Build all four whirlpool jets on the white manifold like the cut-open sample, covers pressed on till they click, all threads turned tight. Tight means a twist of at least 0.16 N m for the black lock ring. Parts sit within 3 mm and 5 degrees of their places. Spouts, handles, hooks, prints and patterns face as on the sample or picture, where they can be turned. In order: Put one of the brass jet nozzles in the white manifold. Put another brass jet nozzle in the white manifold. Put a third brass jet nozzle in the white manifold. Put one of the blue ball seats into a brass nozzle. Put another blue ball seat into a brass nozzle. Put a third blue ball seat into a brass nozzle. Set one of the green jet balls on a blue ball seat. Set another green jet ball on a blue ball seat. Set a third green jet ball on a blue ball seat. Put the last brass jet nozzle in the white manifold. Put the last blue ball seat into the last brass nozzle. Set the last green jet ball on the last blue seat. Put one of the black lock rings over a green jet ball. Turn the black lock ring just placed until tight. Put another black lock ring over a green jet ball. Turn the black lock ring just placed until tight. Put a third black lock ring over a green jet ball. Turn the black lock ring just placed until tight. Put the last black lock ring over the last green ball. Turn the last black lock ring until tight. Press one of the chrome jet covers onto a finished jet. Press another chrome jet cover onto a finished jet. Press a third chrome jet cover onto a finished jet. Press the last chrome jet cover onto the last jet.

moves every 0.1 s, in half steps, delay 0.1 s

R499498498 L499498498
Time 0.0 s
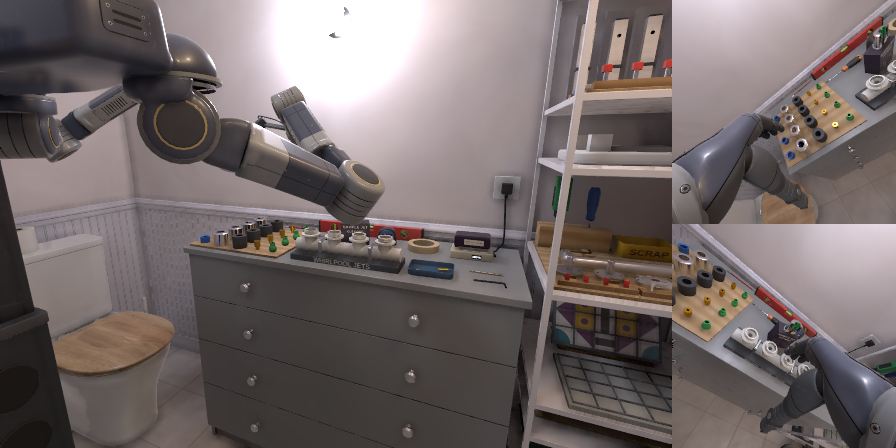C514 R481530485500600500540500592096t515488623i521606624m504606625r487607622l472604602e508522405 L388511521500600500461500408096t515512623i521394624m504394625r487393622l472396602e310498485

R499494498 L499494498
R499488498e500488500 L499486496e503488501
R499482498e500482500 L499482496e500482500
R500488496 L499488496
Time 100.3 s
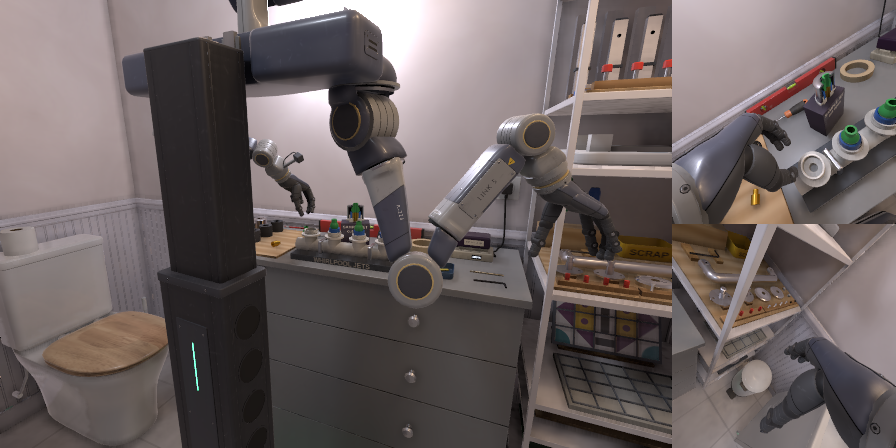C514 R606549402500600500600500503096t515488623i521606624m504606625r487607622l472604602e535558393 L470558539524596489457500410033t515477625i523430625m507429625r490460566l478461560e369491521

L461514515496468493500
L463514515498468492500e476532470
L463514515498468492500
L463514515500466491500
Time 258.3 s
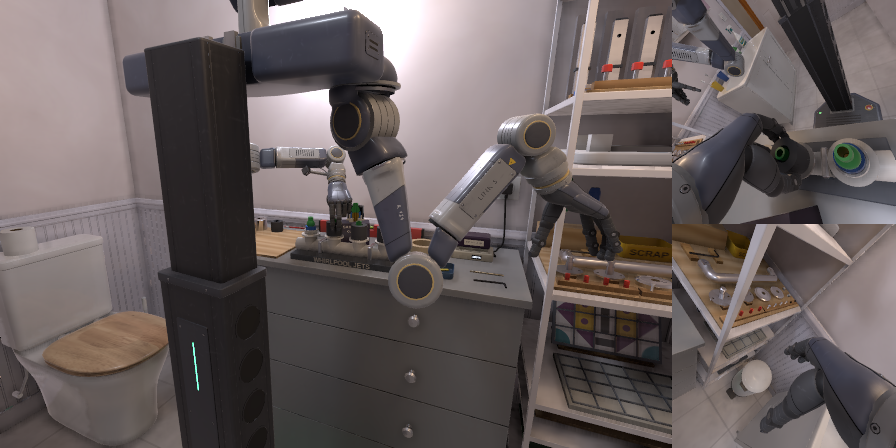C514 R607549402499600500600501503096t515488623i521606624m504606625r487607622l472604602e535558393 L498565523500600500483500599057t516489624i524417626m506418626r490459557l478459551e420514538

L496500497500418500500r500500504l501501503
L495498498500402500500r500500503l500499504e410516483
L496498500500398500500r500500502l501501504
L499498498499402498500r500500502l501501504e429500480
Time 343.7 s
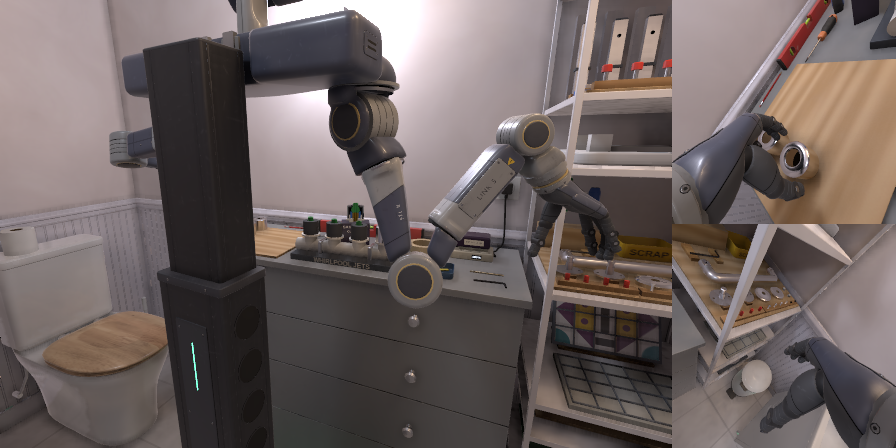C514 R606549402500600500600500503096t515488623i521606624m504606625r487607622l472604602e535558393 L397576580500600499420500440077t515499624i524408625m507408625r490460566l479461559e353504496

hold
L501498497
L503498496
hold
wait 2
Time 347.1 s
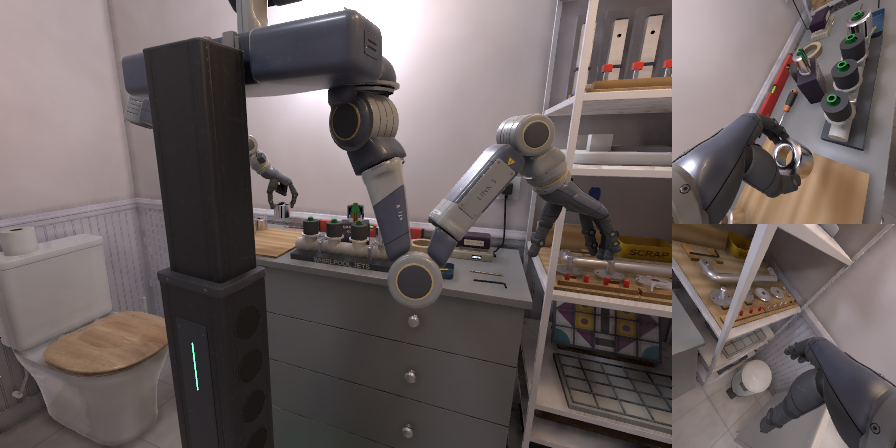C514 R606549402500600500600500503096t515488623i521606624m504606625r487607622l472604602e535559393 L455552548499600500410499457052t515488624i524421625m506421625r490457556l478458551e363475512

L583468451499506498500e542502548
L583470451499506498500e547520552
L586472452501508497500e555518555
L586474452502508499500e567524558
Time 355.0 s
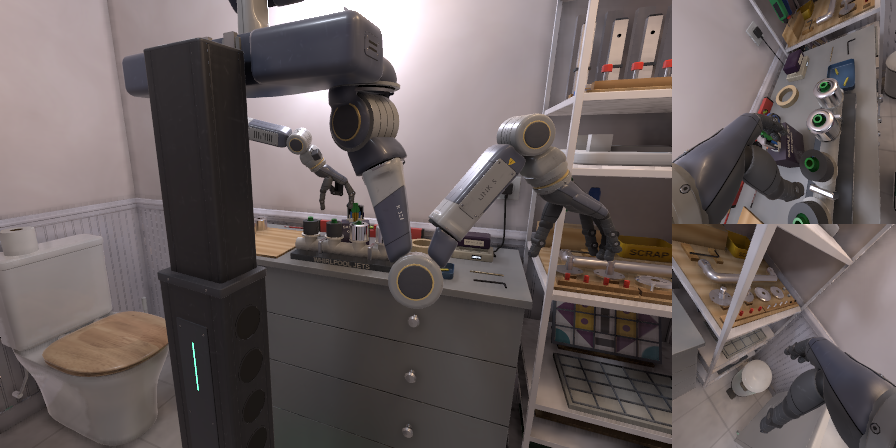C514 R606549402499600500600501503096t515488623i521606624m504606625r487607622l472604602e535559393 L497550530500600500405500468077t515499624i524408626m506408625r490459564l479461559e396481537

L416508560500492500500r500501501e426498459
L417510562501492502500r500501501e427502458
L416512560500492500500e438508457
L416514560500492500500e445514458
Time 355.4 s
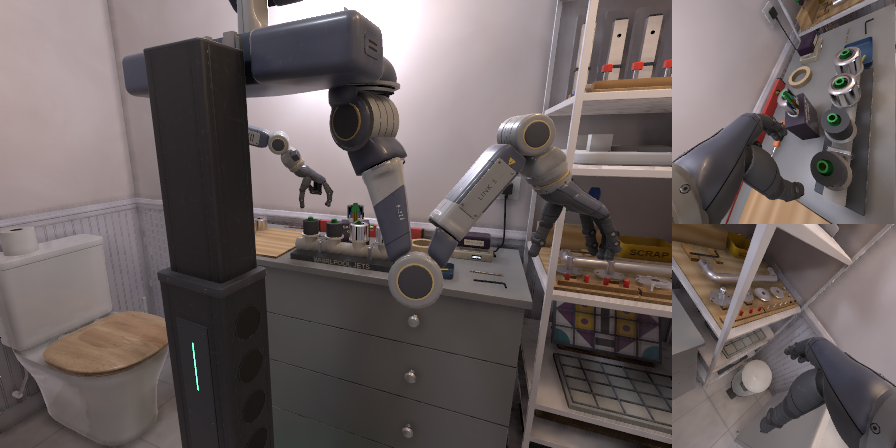C514 R606549402500600500600500503096t515488623i521606624m504606625r487607622l472604602e535558393 L476552546500600500408500461077t515499624i524408626m506408625r490460566l479461559e375481525

L418516560500494500500e453520461
L418518560501494502500
L418518560501492502500
L420518559500492500500
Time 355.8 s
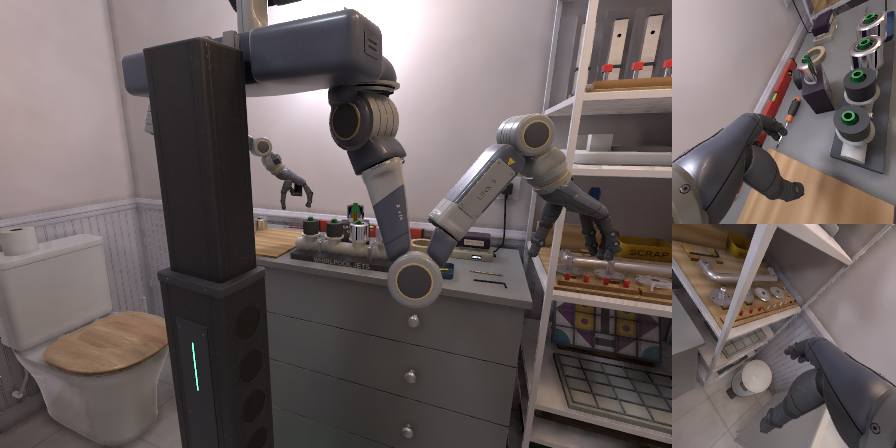C514 R606549402500600500600500503096t515488623i521606624m504606625r487607622l472604602e535558393 L458556560500600500410500456077t515499624i524408626m506408625r490460566l479461559e364487516

L420520559500492500500e475530472
L418522560501492502500e481530476
L420524559501492502500e486532480
L420524559500492500500e494534488
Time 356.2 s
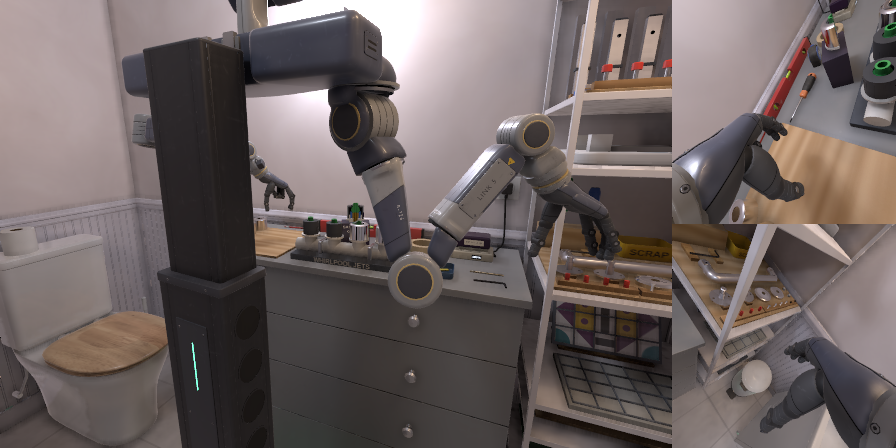C514 R606549402500600500600500503096t515488623i521606624m504606625r487607622l472604602e535559393 L442560572500600500413500451077t515499624i524408626m506408625r490460566l479461559e360493512

L420524559500492500500e499534494
L419528557501492502500e503532496
L421530556501494502500e508534503
L423530557503494501500e512528510
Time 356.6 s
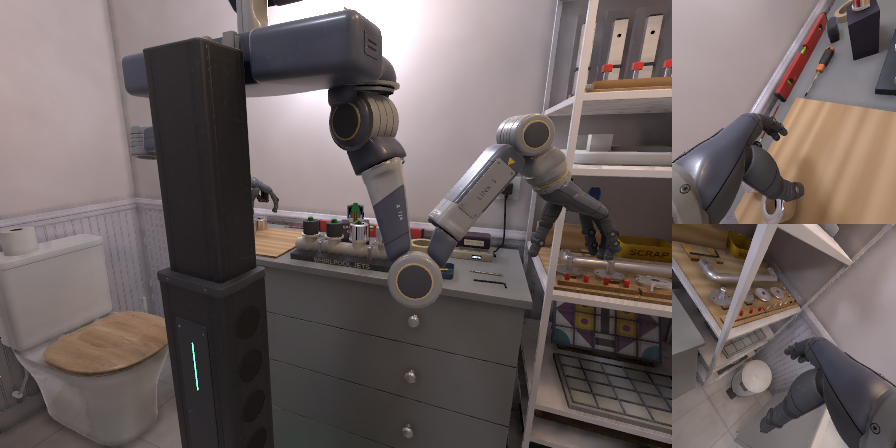C514 R606548402500600500600500503096t515488623i521606624m504606625r487607622l472604602e535558393 L422567586500600499416500445077t515499624i524408626m506407625r490460566l479461559e360502510

L431532551502492499500e514528511
L439530544500492500500e518526513
L459524530501494502500e515518512
L478518514501494502500e508510507
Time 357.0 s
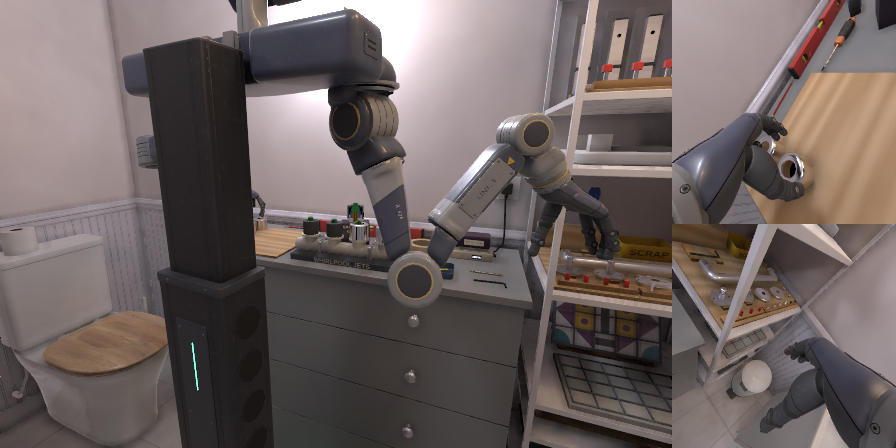C514 R606548402500600500600500503096t515488623i521606624m504606625r487607622l472604602e535558393 L408574597501600500419500441077t515499624i524408626m506407625r490460566l479461559e363507512

L491508505
L497502499
hold
hold
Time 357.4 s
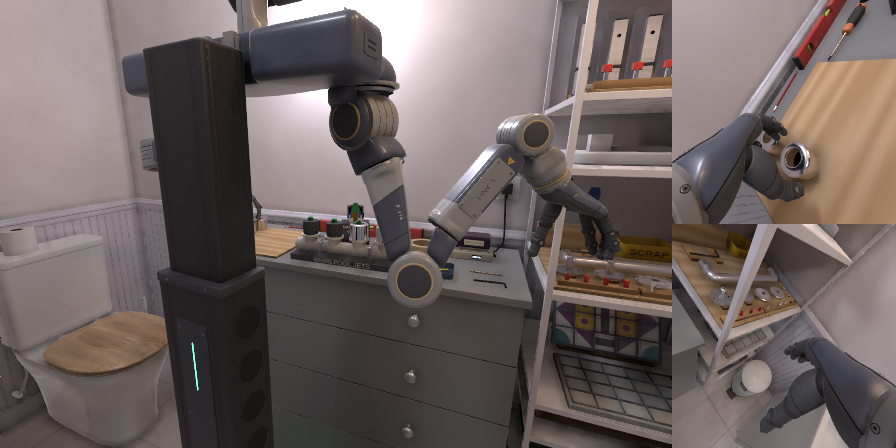C514 R606549402500600500600500503096t515488623i521606624m504606625r487607622l472604602e535558393 L405576599500600500421500439077t515499624i524408626m506407625r490460566l479461559e364509513

hold
hold
L501498497
L503498496
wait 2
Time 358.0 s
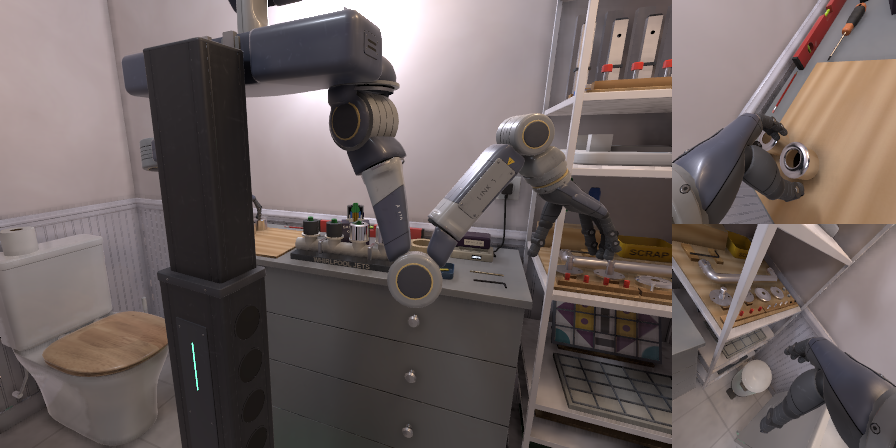C514 R606549402500600500600500503096t515488623i521606624m504606625r487607622l472604602e535558393 L406576599500600500421500439077t515499624i524408626m506407625r490460566l479461559e364509513

hold
L499508498t500493500i500504500m500505500
L499518498
L499524498t500494500i500504500m500505500
L499522498t500494500i500504500m500505500
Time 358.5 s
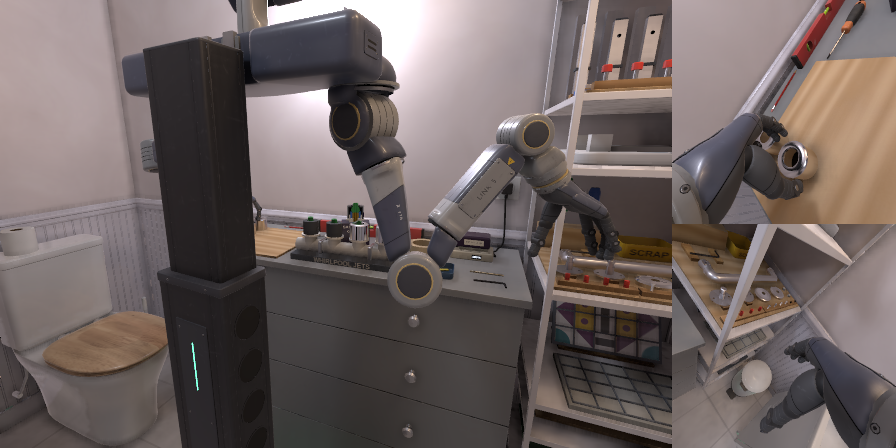C514 R606549402500600500600500503096t515488623i521606624m504606625r487607622l472604602e535558393 L406579599500600500420500439067t515494624i524411626m506412625r490460566l479461559e365511513

L501516497t500495500i500504500m500505500
L501510497t500495500i500504500m500505500
Lt500496500i500504500m500505500
Lt500500501i500504500m501505500
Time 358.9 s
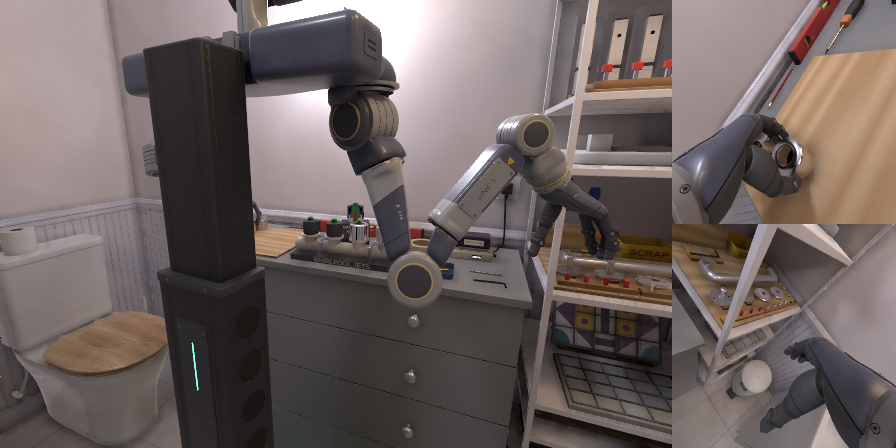C514 R606549402500600500600500503096t515488623i521606624m504606625r487607622l472604602e535558393 L406583599500600500420500439057t515488624i524416626m506417625r490460566l479461559e366513513

Lt500501500i500505500m501500500
Li500505500m500499500
Li499500500m500501500
Lt500491499i499503499m500505499r500500499
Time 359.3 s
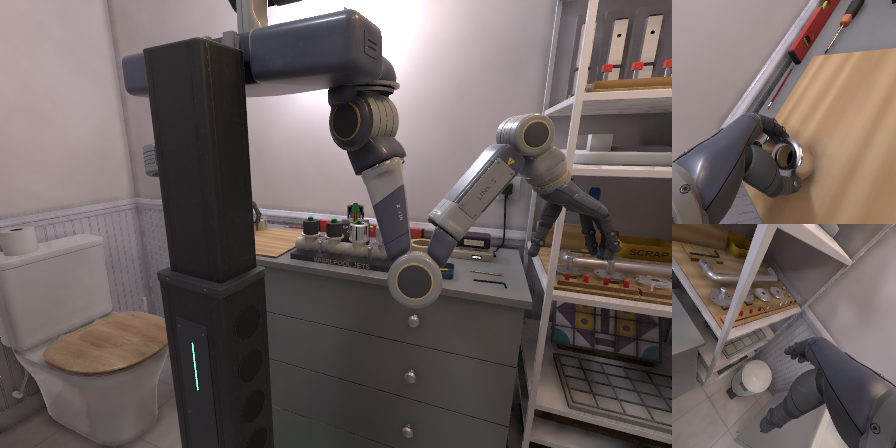C514 R606549402500600500600500503096t515488623i521606624m504606625r487607622l472604602e535558393 L406583599500600500420500439056t515490624i524420626m507418625r490460566l479461559e366513513

L504488494500502500500t501482498i499507499m500509498r500500497l501499498
L513478487500504500500t501477497i499511499m500511498
L531466473502506499500r500500497l501500497e483478488
L546456459500508500500t501477497i499512499m499512498r500500497l500500498e479470486
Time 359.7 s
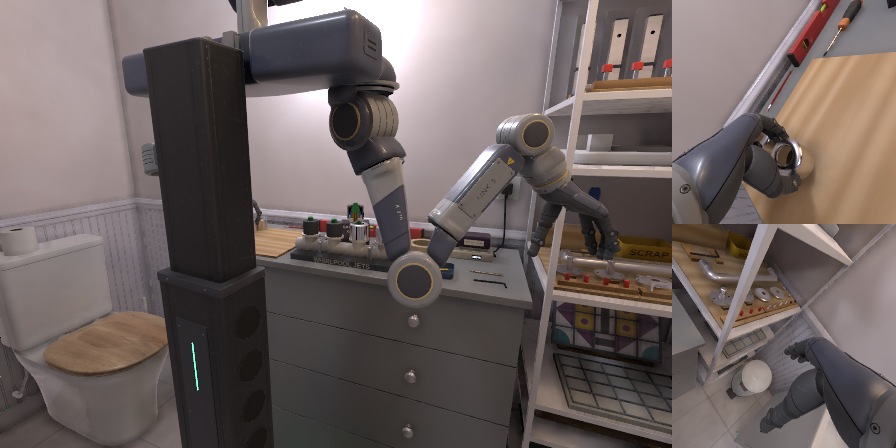C514 R606548402500600500600500503096t515488623i521606624m504606625r487607622l472604602e535558393 L408580597500600500419500441052t515488624i524420625m507420625r490460563l479460557e363510511

L560452447500508500500r500500497l500500498e479466486
L569454441500508500500r500500497l500500498e481460489
L572456439500510500500e485460492
L574460438499510498500r500499497l500499498e492464497
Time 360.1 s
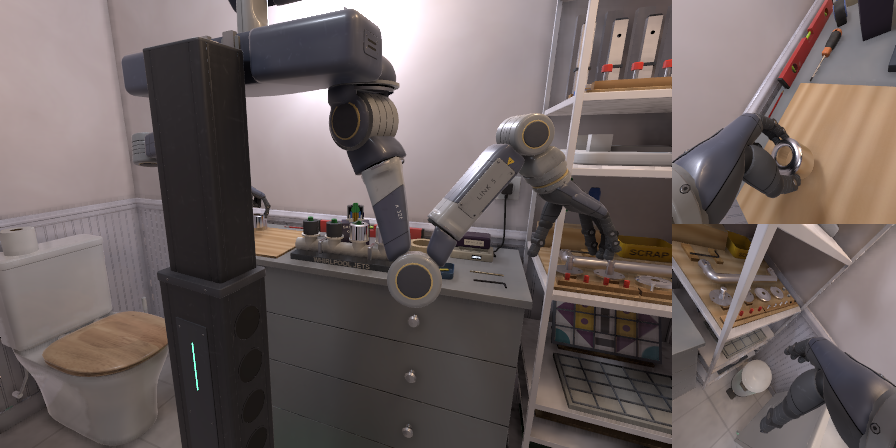C514 R606549402500600500600500503096t515488623i521606624m504606625r487607622l472604602e535559393 L422570585500600500416500446052t515488624i523421626m506421625r490460560l479461555e359501509

L574462438499508498500
L573462436500508500500
L573462436500510500500m500512497r499499498l500499498e506464512
L573464436500510500500e510462520
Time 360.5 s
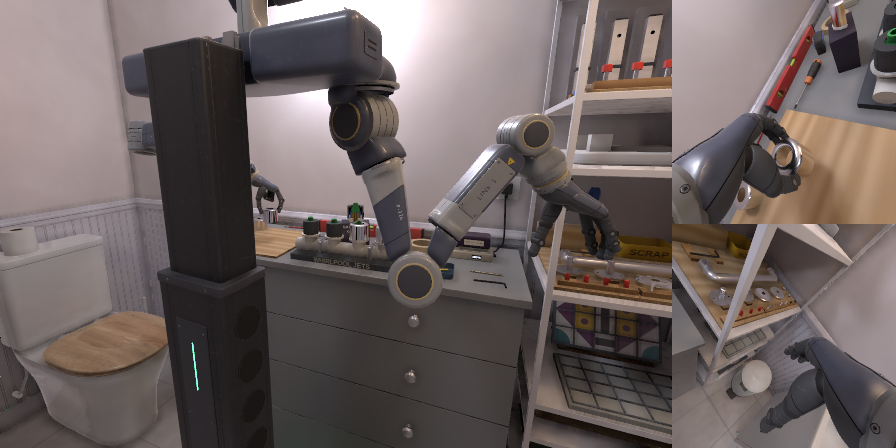C514 R606549402500600500600500503096t515488623i521606624m504606625r487607622l472604602e535558393 L438562572500600500412500452052t515488624i523421626m506421625r490459558l479460553e359493510

L576466437499508498500e515458521
L576468437499508498500r500498499l500499499e523460527
L575470435500510500500e526464529
L575470435500510500500e532466533
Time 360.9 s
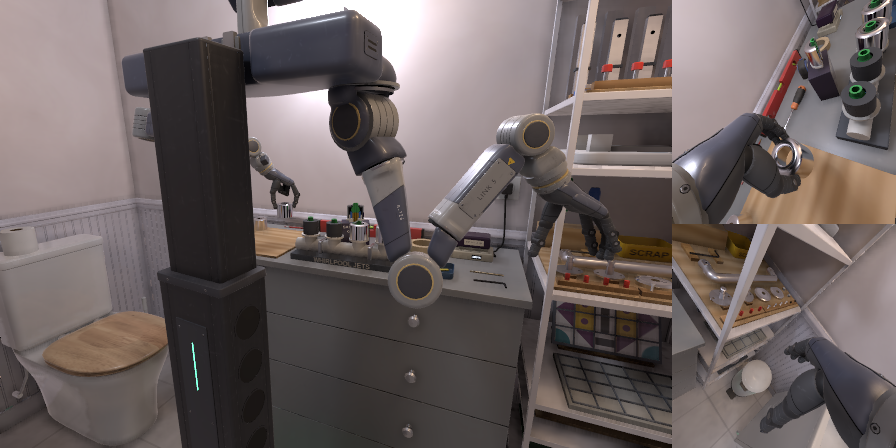C514 R606549402500600500600500503096t515488623i521606624m504606625r487607622l472604602e535559393 L455554558500600500409500458052t515488624i523421626m506421625r490457556l478458551e364484516

L575470435499508498500e540464536
L577472434499508498500
L577474434500508500500
L577476434500508500500e557506545
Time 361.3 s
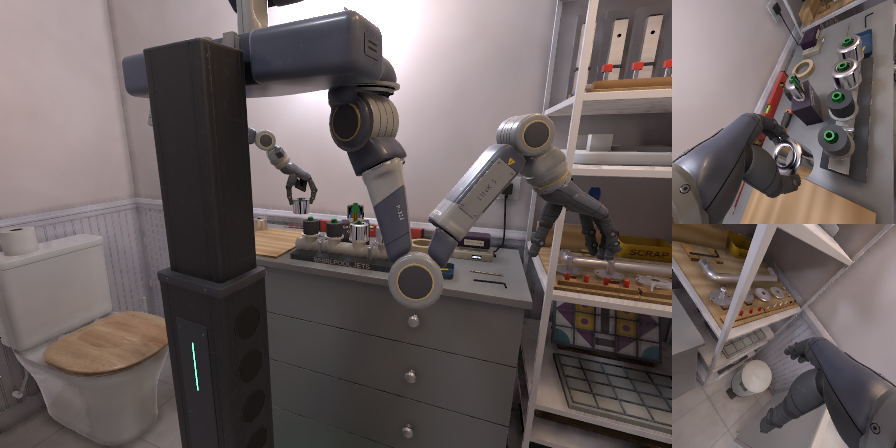C514 R606549402500600500600500503096t515488623i521606624m504606625r487607622l472604602e535559393 L470549545500600500407500464052t515488624i523421626m506421625r490457555l478458551e371478522

L577480434499508498500
L575486435499508498500
L569494441500510500500
L559502448500510500500e574502532
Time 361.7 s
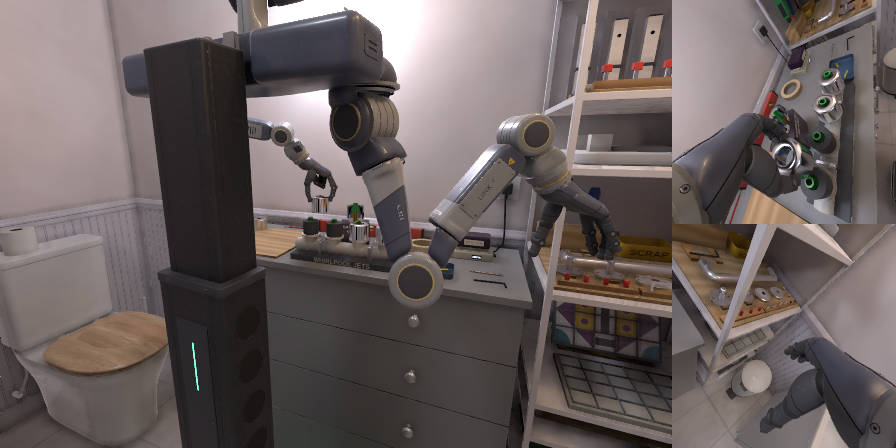C514 R606549402500600500600500503096t515488623i521606624m504606625r487607622l472604602e535559393 L490545529500600500404500471052t515488624i523421626m506421625r490457555l478458551e390479534

L538512465499506498500e550504519
L518518482499504498500e523512511
L504510491
L498502496500502500500
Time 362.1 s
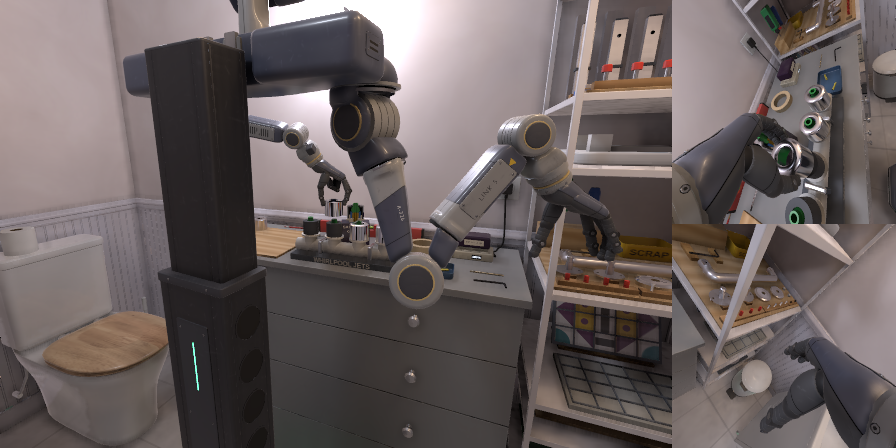C514 R606549402499600500600501503096t515488623i521606624m504606625r487607622l472604602e535559393 L498547523500600500403500476052t515488624i523421626m506421625r490457555l478458551e397480537

hold
hold
hold
hold
L496500500
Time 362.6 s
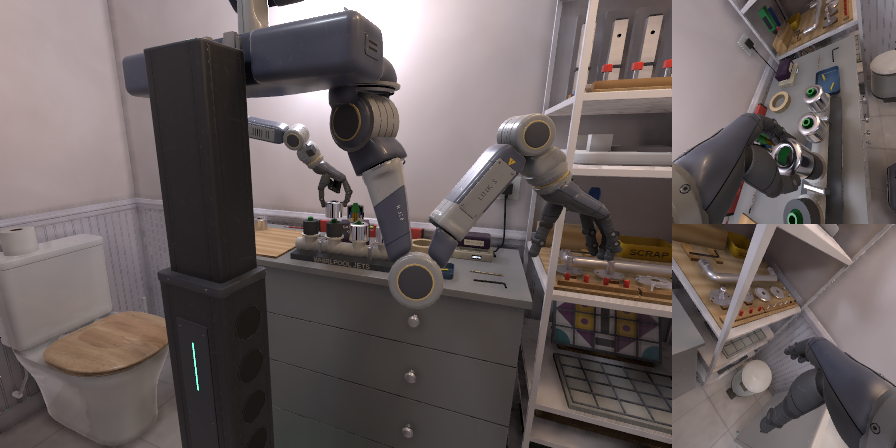C514 R606549402500600500600500503096t515488623i521606624m504606625r487607622l472604602e535559393 L498548523500600500403500476052t515488624i523421626m506421625r490457555l478458551e397480537

hold
hold
L497498499
hold
hold
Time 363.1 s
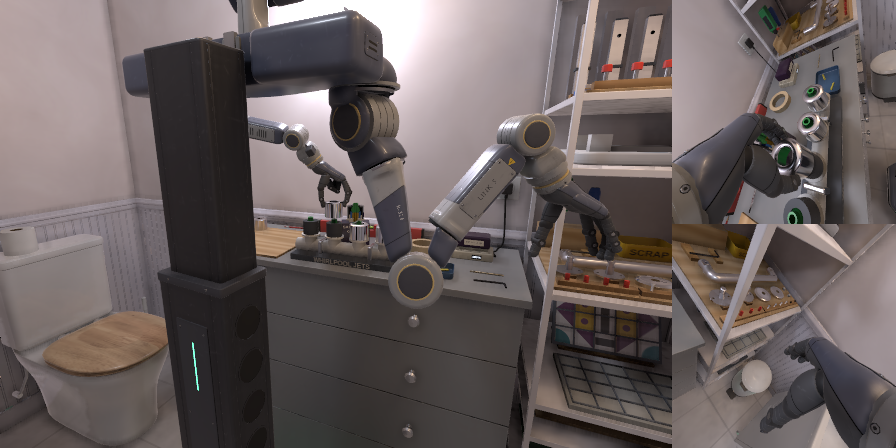C514 R606549402500600500600500503096t515488623i521606624m504606625r487607622l472604602e535559393 L497548523500600500403500476052t515488624i523421626m506421625r490457555l478458551e397480537

L500510500
L500522500
L499526498
L497526499
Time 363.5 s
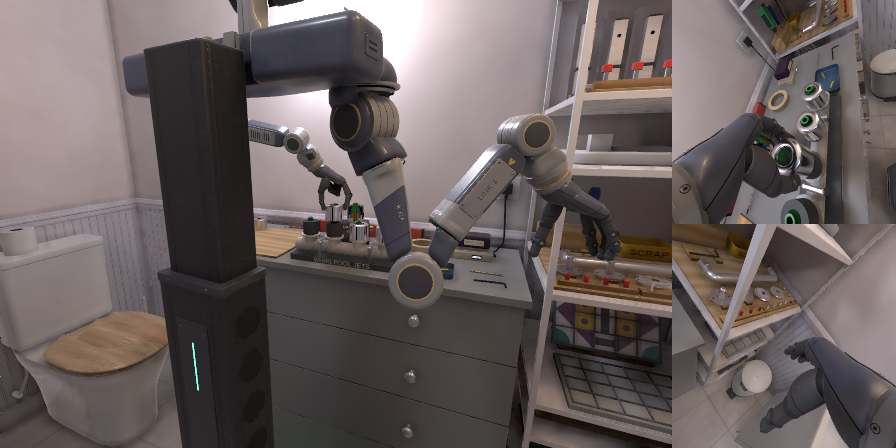C514 R606549402500600500600500503096t515488623i521606624m504606625r487607622l472604602e535559393 L497551523500600500403500476052t515488624i523421626m506421625r490457555l478458551e397482537

L497530499
L497532499
L499532498e508520503
L499532498e508516503
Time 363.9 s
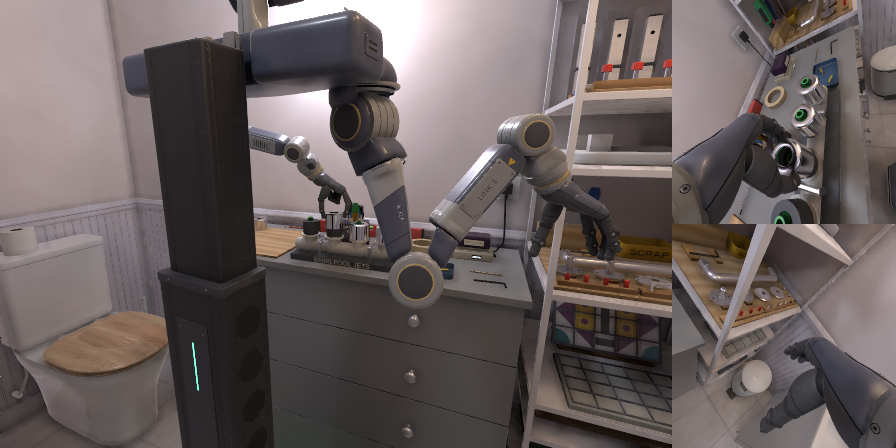C514 R606549402500600500600500503096t515488623i521606624m504606625r487607622l472604602e535559393 L497559523500600500403500476052t515488624i523421626m506421625r490457555l478458551e398488538

L499526498
L497520499
L497510499
hold
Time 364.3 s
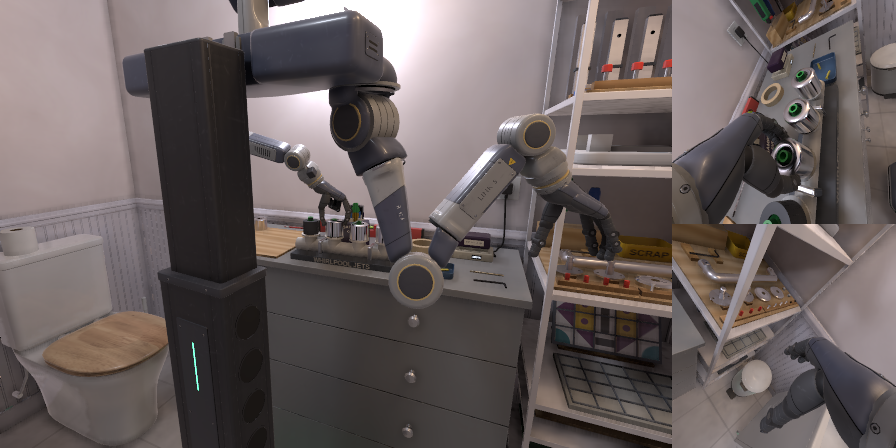C514 R606549402499600500600501503096t515488623i521606624m504606625r487607622l472604602e535559393 L497563523500600500403500476052t515488624i523421626m506421625r490457555l478458551e399491538

hold
Lt502463491i499519497m500518495r500500501l501501501
L499502498t505446479i498528492m499527490
L497508499t505444477i497529492m499528489
L497512499t506443476i497530491m499530489
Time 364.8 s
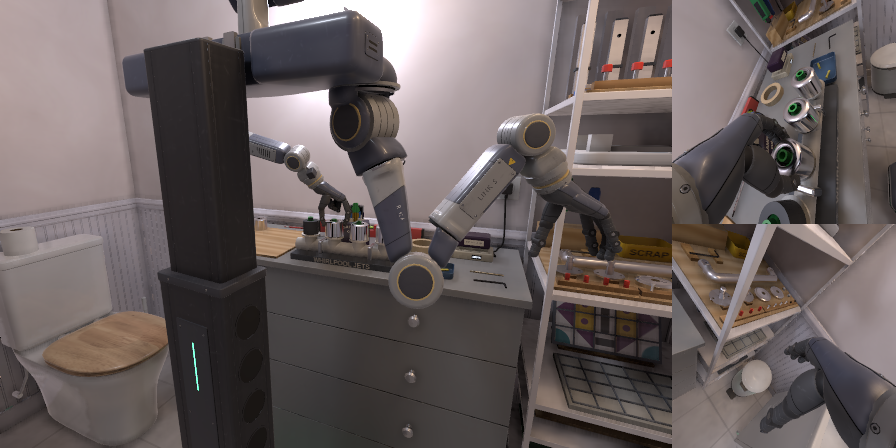C514 R606549402500600500600500503096t515488623i521606624m504606625r487607622l472604602e535559393 L498564523500600500403500476051t514487624i524422625m506421625r490457556l478459551e399492538

L498518501r500500499
L498526501l500499499
L496530502
L496532502
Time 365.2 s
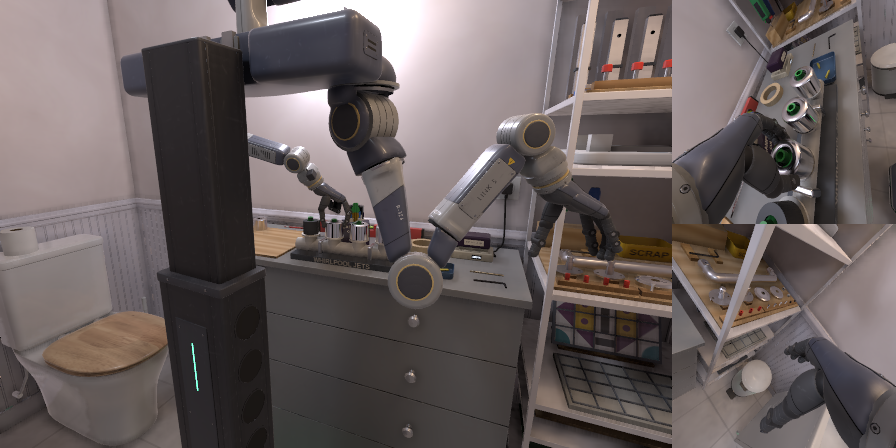C514 R606548402500600500600500503096t515488623i521606624m504606625r487607622l472604602e535559393 L498565523501600500403501476050t514488624i524423625m505422624r490457556l478458551e399493538

L496532502
hold
L495530503
hold
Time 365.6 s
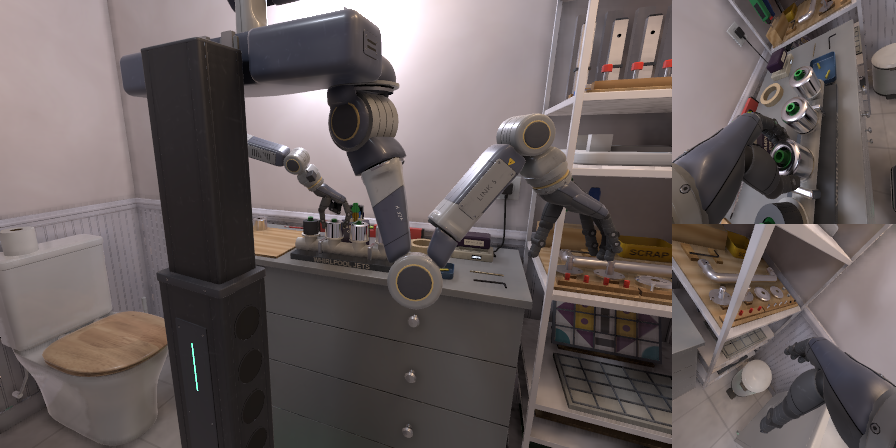C514 R606549402500600500600500503096t515488623i521606624m504606625r487607622l472604602e535559393 L498565523501600501403502476050t514489624i524424624m505423624r490457556l478458551e399494538

hold
L495518503t506447481i497524494m500524493
L495506503t505454486i498520496m501520495r500499499
L495500503t504462491i498516498m501516497l500499499
L495496503t503470495i498512499m500513498r499499498
L496494500t501479497i498508499m500509499
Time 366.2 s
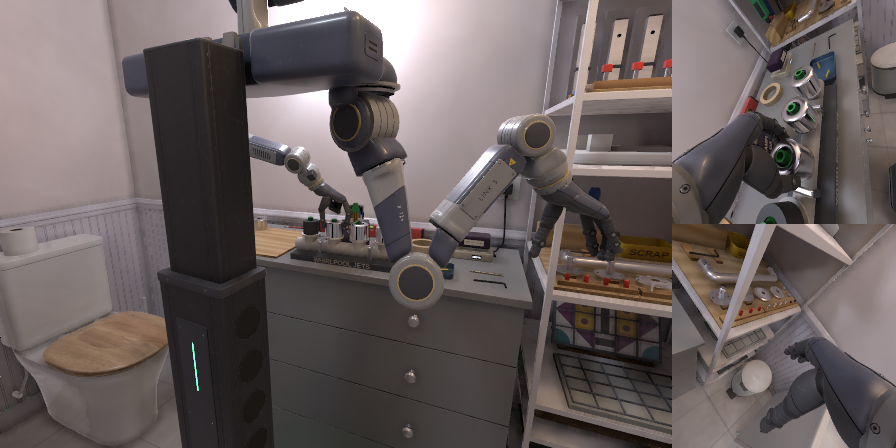C514 R606549402499600500600501503096t515488623i521606624m504606625r487607622l472604602e536559393 L498565523501600500403501476051t515489624i525423625m506423625r490456555l478457550e398493538

L496492500t500484498i499506499m500507499r499500500l500501500
L496492500t500487499i499505499m500506499r500500501
Lt500488499l501501501
Lt500490499i499505499m500506499r500501501
